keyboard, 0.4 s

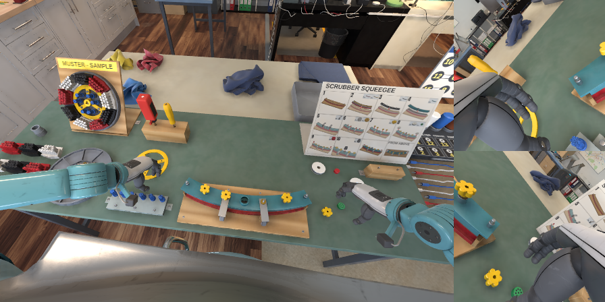R 374 567 190, 0 100 1, -20 -1 98, 67, tips 15 4 126, 24 86 126, 6 87 125. L -247 554 273, 0 100 0, -31 0 -95, 39, tips 15 -20 125, 24 -74 125, 6 -73 125. Base. Camera 682, 0 82 58, 100 0 0

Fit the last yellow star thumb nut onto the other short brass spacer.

R> a11 f45 w14 i1 q7 x18 thumb 0 9 0 index 0 -5 0 middle 0 -4 0 L> x1
